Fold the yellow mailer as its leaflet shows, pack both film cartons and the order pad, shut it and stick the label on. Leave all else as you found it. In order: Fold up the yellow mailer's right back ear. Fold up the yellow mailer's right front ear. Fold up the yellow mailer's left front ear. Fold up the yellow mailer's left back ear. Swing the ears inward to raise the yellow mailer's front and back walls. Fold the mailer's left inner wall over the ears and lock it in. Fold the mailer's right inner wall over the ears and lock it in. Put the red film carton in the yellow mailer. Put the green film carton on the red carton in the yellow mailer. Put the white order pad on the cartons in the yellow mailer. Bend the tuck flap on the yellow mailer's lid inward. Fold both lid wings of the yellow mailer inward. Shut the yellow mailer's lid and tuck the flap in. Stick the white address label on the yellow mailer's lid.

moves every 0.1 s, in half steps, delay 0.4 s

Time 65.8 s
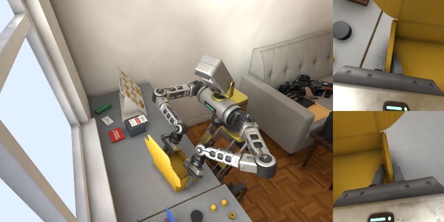C538 R474746446445581479445484582023e473686521 L506747398457581461449514585015e589690382

R497500499502500499497
hold
R499502498500500500497
hold
R499502498503500501497
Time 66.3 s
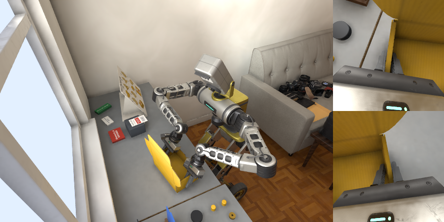C538 R474745446444580479445483582020e473685520 L505747398457581461450514585015e589690381

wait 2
R500508500
R498514501
R498522501
R498530501504502502497
R500536500
R500542500
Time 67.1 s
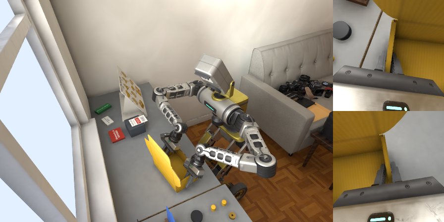C538 R474745446445581479445484582016e473685521 L505747398457581461449514585015e589690381

R500546500507500500507
R500548500
hold
R500542500507502500500
hold
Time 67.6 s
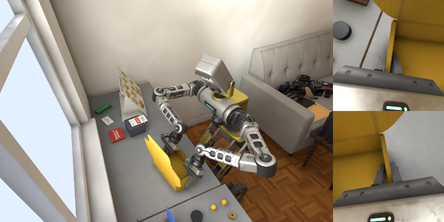C538 R474746446444580477445485582017e473686521 L505747398457581461449514585015e589690381

R499540498507502503510
R499538498507500503505
hold
R498534497502502506500
hold
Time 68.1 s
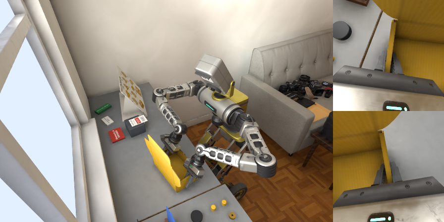C538 R474747446446581478445486582017e472687521 L505747398457581461449514585015e589690382

hold
R498518494491502501500 L501512497502494503500
R500502493483502497504 L500498500512492507510
R499480496481504493500e491490526 L502476503516492506508
R503456498483504489503 L504448507517494503514
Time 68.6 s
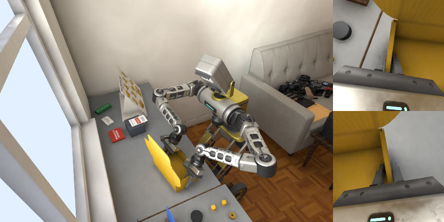C538 R474748446447582480444484581022e473687521 L505747398457581461449514585015e589690381

R509430503494502484500 L509430511516496494500
R516420509505500482500 L514426510513498487500
R514430510511500483500 L514436510510500486500e496466505
R513446508510500486500 L510452508508502487500
R508470504 L505476504
